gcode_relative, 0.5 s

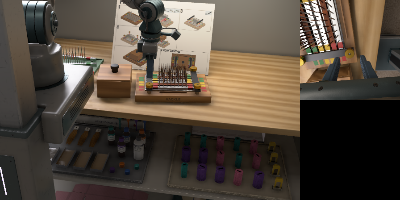R 364 -276 117, 0 0 -100, -100 -8 0, 44. Base. Camera -883 -466 716, 86 13 -49, 16 -99 2

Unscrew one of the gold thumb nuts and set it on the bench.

G91 G1 X0.8 Y3.3 Z-36.1
